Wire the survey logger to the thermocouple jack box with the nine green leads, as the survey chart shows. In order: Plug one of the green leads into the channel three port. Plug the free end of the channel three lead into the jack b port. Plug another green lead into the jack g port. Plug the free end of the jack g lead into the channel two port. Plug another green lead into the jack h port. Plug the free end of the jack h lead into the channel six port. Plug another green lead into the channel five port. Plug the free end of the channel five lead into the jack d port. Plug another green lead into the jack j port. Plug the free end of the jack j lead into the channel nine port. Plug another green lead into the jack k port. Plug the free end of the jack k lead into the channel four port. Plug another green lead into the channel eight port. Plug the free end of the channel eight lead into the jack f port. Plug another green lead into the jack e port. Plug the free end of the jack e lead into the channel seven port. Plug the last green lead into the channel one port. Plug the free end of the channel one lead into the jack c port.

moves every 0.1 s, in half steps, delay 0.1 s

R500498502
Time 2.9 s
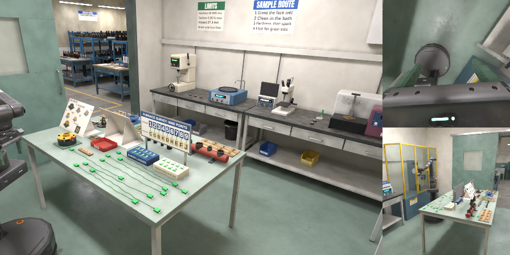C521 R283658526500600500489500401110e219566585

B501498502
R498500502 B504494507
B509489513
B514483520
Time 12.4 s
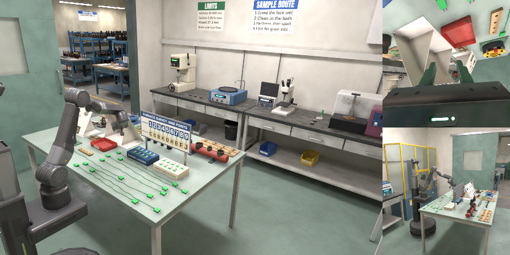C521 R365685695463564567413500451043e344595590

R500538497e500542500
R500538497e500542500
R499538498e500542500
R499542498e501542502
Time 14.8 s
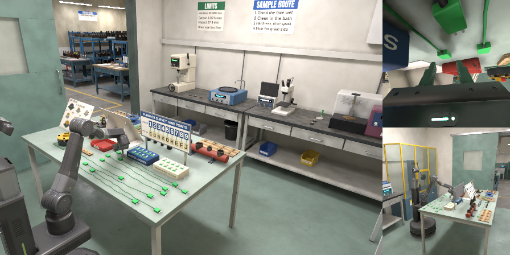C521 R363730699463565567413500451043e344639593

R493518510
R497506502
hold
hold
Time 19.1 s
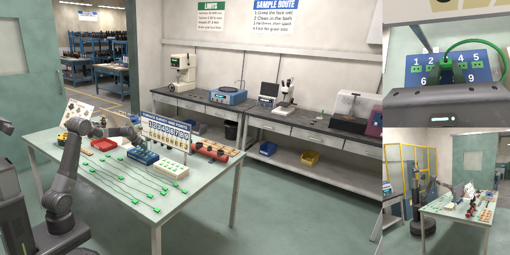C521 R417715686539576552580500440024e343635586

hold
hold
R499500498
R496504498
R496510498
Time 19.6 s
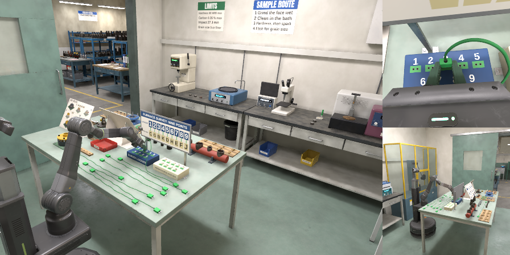C521 R417716686539576552580500440024e343635587

R499514498
R499520498
R499524498
R499528498
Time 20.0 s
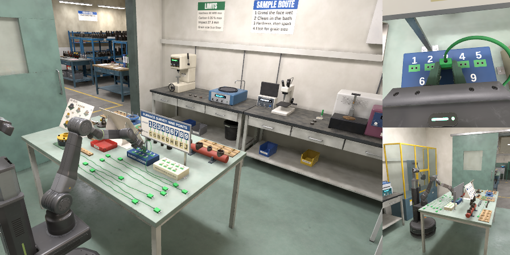C521 R416719686539576552580500440024e344636588

R499528498
hold
hold
R500508497
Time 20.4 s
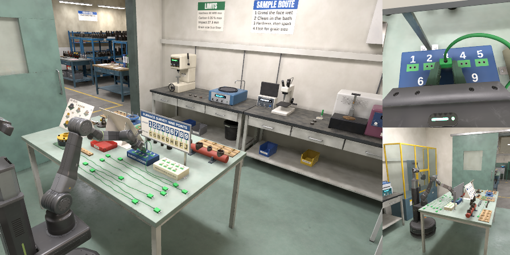C521 R416721686540575553580500440024e344636588

R500498497
R500496497
hold
hold
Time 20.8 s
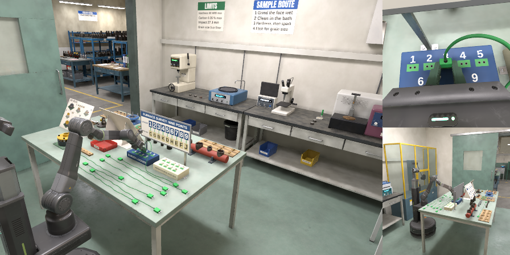C521 R416721686539576552580500440024e344636588

R499496498500502500510
hold
hold
hold
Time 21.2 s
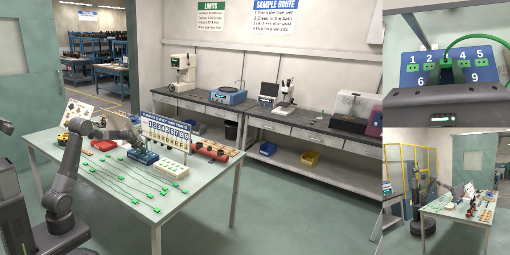C521 R416721686539576551579500439024e344636589

hold
hold
R493486488
R480462470
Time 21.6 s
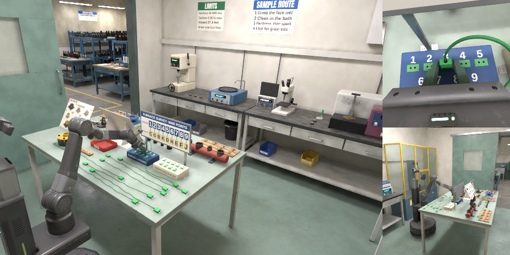C521 R416720686539576551579500439034e344636588

R476438445497496500500
R483426420490492497500
R503438408479484496500
R527462407466476491500
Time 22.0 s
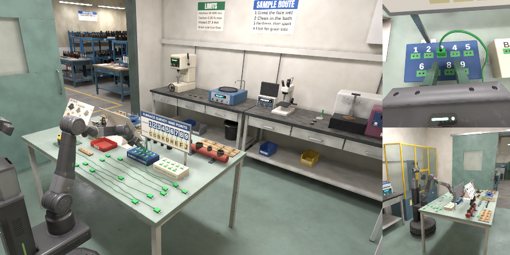C521 R412707673539578549582496443034e339630577

R544486419457470490500
R550498430454468489500
R550506437454466489500
R551512442453466488500
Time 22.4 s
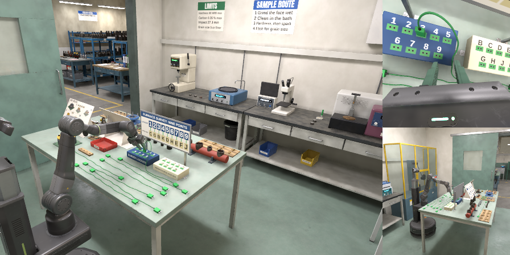C521 R421704656536588532591475466034e340628571

R552514443455468486500
R552514443456468488500
R551512444456468488500
R551512444455468486500
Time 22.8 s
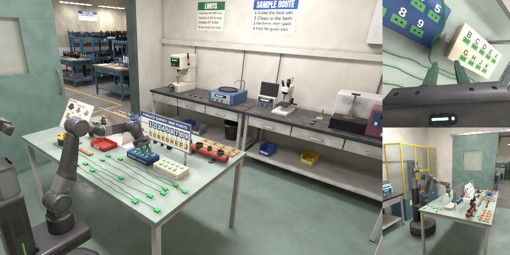C521 R433707644538592512592462500034e346631575

R551512444455468486500
R552512443456468488500
R552512446456468488500
R551512444455468486500
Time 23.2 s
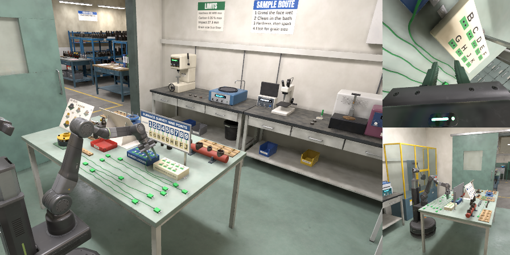C521 R444710633546589492584460536034e351633578

R551512444455468486500
R551512444456468488500
R551514444456468488500
R551512444456468488500
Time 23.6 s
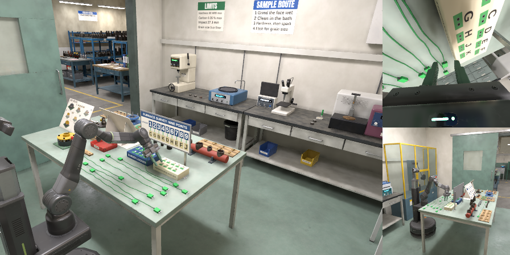C521 R455713621557579476569470566034e356636579

R552514443456468488500
R556516438458468487500
R560522433460470487500
R564530429470476490500
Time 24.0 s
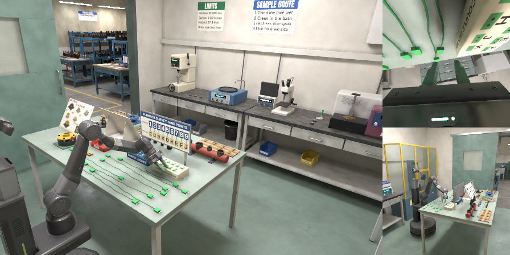C521 R467717608570564468548490587034e361637578

R556538438481486494500
R539542456492494496500
R519534476
R507516490
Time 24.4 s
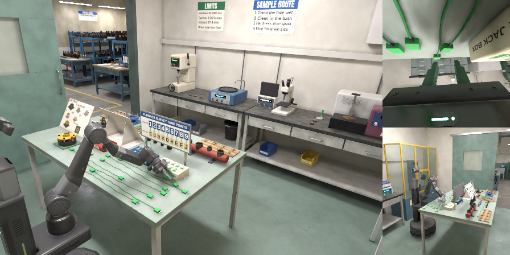C521 R478725597575557467540500592034e370641576

R499500498500500500500
hold
hold
R514518492500488500514
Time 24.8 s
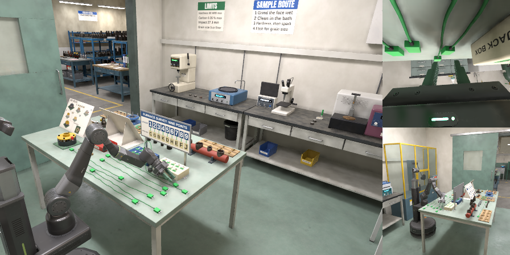C521 R478726596575557467540500592034e371641576

R529538486500480500500
R530542483500486500500
R520532490
R509520496500498500500
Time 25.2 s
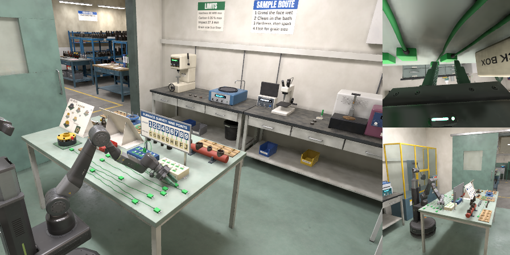C521 R484732594578557475531500595038e375643574

hold
hold
hold
hold
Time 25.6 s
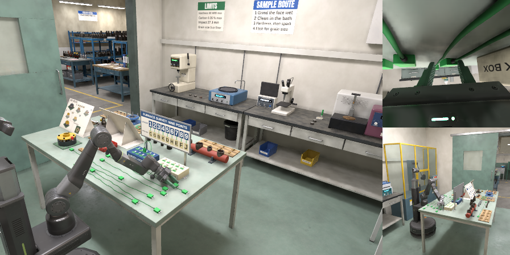C521 R485735594578557475531500595048e377644574

hold
hold
hold
R496496501
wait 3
R497498500500500500460
R497498500500500500460
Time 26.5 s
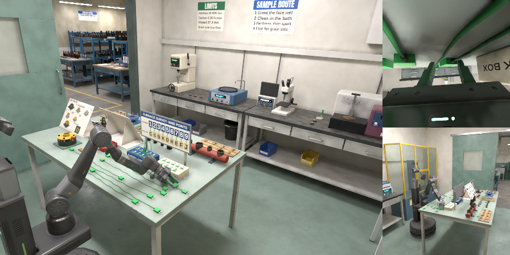C521 R484735594578557475531500595048e377644574

R500498500500500500460
R500498500500500500467
hold
hold
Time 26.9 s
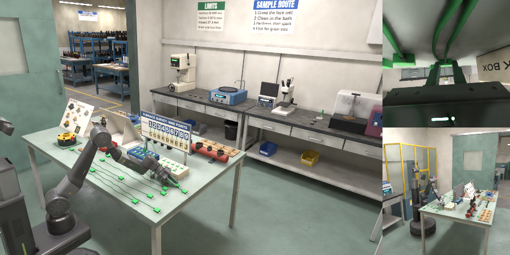C521 R485735594578558475531500595025e377644574

hold
hold
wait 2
R491484502
R481456504503500500500
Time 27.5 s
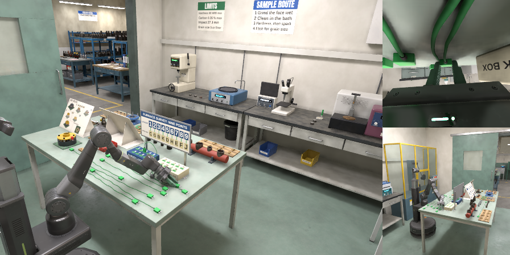C521 R484734594578557475531500595024e377644574

R466432511511508502500
R448426521522520506500
R442440529533530510500
R445458526537534512500
